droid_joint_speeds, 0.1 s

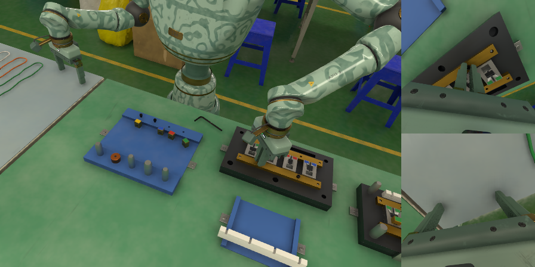R joints 5 -1 14 102 130 131 118, 359 -310 13, 0 0 -100, 0 -100 0, 110. L joints 4 81 -40 113 81 -69 20, 279 433 56, 1 0 -100, -55 -83 -1, 8. Torso joints 430. Base. Camera 794 529 644, -59 -35 -73, -60 80 11

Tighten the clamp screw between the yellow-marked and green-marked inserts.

[0.00, 0.00, 0.00, 0.00, 0.00, 0.00, 0.00, 0.00, 0.07, -0.01, -0.05, -0.03, 0.08, -0.04, -2.26, 0.95, 0.000, 0.000, 0.000, 0.00]
